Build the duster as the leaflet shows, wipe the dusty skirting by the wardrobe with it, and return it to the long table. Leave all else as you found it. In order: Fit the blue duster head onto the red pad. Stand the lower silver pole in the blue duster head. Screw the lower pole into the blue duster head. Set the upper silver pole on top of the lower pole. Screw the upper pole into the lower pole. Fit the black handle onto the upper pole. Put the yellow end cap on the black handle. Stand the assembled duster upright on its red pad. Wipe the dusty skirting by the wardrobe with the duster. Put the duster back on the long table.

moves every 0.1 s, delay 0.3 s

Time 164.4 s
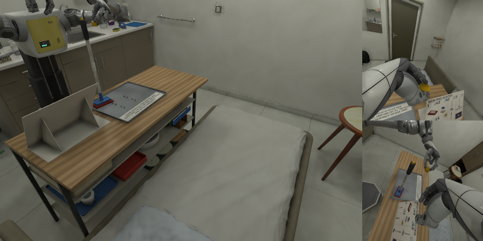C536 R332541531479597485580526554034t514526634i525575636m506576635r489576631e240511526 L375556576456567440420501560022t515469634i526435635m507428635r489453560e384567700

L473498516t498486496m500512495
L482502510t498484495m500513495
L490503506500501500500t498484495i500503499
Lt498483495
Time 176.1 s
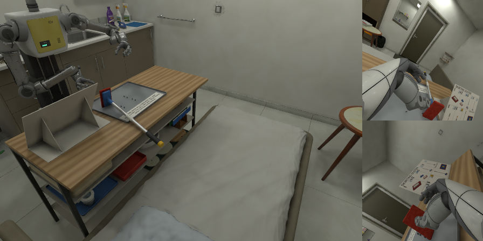C536 R341666591595500468468500405044t514521634i525581635m507581636r489544571e224678593 L388627639466534412407500537052t513483634i525415635m506416635r489457571e341618770

hold
L498499499
R498500498 L498499498
hold
L498499499
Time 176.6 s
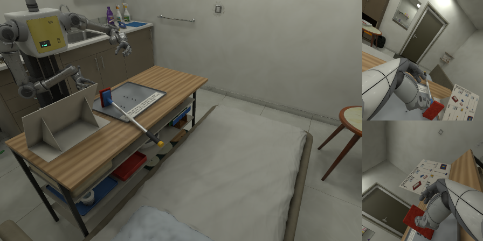C536 R341666591595500468468500405044t514521634i525581635m507581636r489544571e224678593 L388627639466534412407500536052t513483634i525415635m506416635r489457571e341618770

R499499499
hold
B500501500
B501507500
B503517500
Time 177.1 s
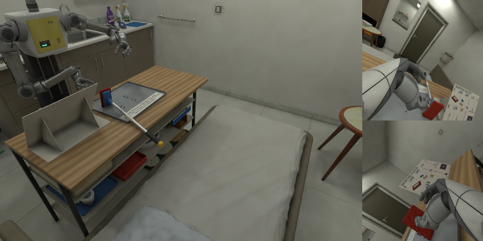C536 R341666590595500468468500405044t514521634i525581635m507581636r489544571e224678592 L388627639466534412407500536052t513483634i525415635m506416635r489457571e341618770

B506529500
B508539500
B509547500
B510553500
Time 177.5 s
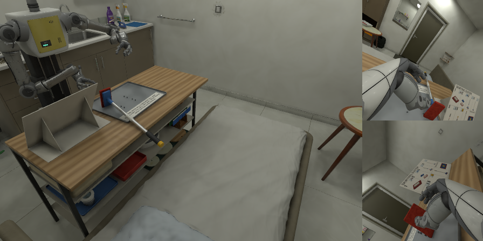C536 R344666594595500469469500405044t514521634i525581635m507581636r489544571e229678597 L391627643466534412407500536052t513483634i525415635m506416635r489457571e345618775

B511558500
B512561500
B512562500
B512561500
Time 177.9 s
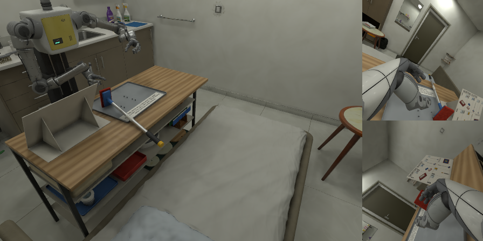C536 R360666612595500469469500405044t514521634i525581635m507581636r489544571e243678614 L407627660466534412407500536052t513483634i525415635m506416635r489457571e360618792

B511557500
B510551500
B508544500
B507535500
